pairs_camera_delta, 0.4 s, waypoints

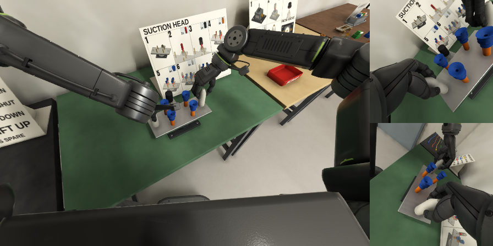R 71 -111 534, 1 55 84, -95 26 -16, 22, tips 12 25 104, 20 59 105, 5 58 105, -8 34 54, -18 33 49. L -109 -26 477, 0 55 84, 27 81 -53, 20, tips 14 -23 104, 19 -55 105, 5 -57 105, -8 -34 53, -18 -33 48. Base. Camera 509, 0 -54 -84

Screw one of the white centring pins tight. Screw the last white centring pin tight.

R: position x=-1 y=+1 z=-1 rotation rx=+0.2 ry=+28.6 rz=+44.1 grip=-16 thumb thumb_x=+1 thumb_y=+10 thumb_z=-3 index index_x=-1 index_y=-8 index_z=-2 middle middle_x=+0 middle_y=-9 middle_z=-3 ring ring_x=+0 ring_y=+0 ring_z=-4 little little_x=+1 little_y=+0 little_z=-2 | L: position x=-3 y=+0 z=-1 rotation rx=-0.2 ry=+28.5 rz=+44.2 grip=-16 thumb thumb_x=-1 thumb_y=-12 thumb_z=-3 index index_x=+0 index_y=+6 index_z=-2 middle middle_x=+0 middle_y=+7 middle_z=-3 ring ring_x=+0 ring_y=+0 ring_z=-3 little little_x=+1 little_y=+0 little_z=-3 | base forward=+0 left=+0 turn_left=+0.0
